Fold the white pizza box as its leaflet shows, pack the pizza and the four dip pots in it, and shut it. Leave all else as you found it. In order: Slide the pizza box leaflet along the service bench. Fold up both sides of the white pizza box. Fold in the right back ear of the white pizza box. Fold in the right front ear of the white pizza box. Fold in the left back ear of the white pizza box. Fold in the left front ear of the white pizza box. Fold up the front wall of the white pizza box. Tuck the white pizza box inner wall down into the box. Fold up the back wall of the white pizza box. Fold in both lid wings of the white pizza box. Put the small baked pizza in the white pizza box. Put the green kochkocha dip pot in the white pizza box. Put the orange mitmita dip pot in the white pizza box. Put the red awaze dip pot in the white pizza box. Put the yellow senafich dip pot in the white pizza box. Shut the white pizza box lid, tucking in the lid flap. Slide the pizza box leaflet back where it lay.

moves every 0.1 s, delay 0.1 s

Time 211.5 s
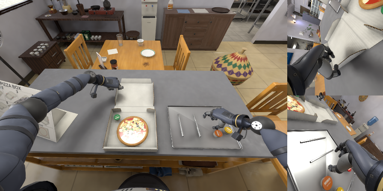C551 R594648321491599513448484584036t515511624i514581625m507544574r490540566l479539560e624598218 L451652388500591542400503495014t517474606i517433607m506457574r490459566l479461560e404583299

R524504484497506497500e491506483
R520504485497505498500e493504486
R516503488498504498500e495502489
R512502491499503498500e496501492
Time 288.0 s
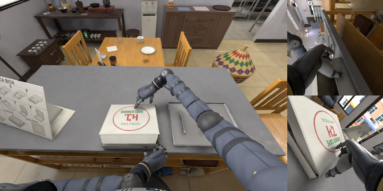C551 R499643348476597492415475453067t515488623i516597626m506544574r490540566l479539559e562600297 L514651287496562578400500495051t516499625i515408625m506457574r490460566l479461559e413627243

Ri502499501
Ri501498501
hold
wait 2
Ri500498500
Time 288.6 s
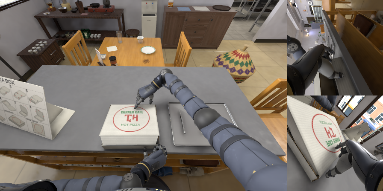C551 R499644348476596487416473454067t515488623i517597626m506544574r490540566l479539559e560598298 L514651287496562578400500495052t516499624i515408625m506457574r490460566l479461559e413627244

hold
hold
Ri500497501
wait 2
R500502500 Lt498500501
Ri499497500
hold
Lt498500500
hold
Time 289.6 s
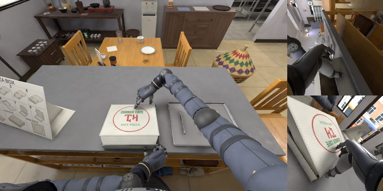C551 R499644348476596487416473454067t515488623i515596626m506544574r490540566l479539559e560598298 L514651287496562578400500495051t516499625i515408625m506457574r490460566l479461559e413627244

hold
hold
Lt498500499
Ri500497501
hold
Ri501496501
L500500501
hold
Ri501497501
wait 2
Ri500498500
hold
Ri500499500
L498500500
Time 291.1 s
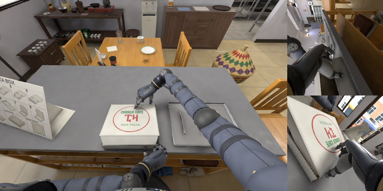C551 R499644348476596487416472454067t515488623i515596626m506544574r490540566l479539559e560598298 L514651287496562578400500495052t516499624i515408625m506457574r490460566l479461559e413627244

L488499498498502500500e485493506
L475498496496504501500
Ri501499500 L469498494495504501500t500500501
L468498494495504501500
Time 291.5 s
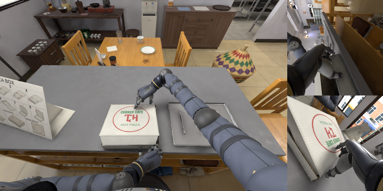C551 R499644348476596487416473454067t515488623i515597626m506544574r490540566l479539559e560598298 L507650286498565576400499499051t514498624i515408625m506457574r490460566l479461559e406623245

L469498493495504501500t501500500
L471497493494504501500
R501502500 L480496494493506501500
R501501499500499500500i500498501 L491494494491508500500
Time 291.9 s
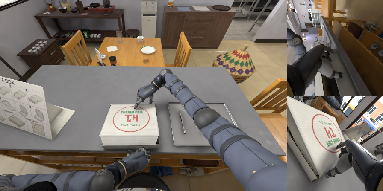C551 R499644348476596487416473454067t515488623i516597626m506544574r490540566l479539559e560598298 L494649282502571570400498506051t515498624i515408625m506457574r490460566l479461559e391613246

R501501497500498500500 L501493492488509500500
R501501497500498501500i501497501 L507491492487510500500
R501501496500498501500i501498500 L510491492487511500500
R501501496500498501500i501499500 L511491492487511499500
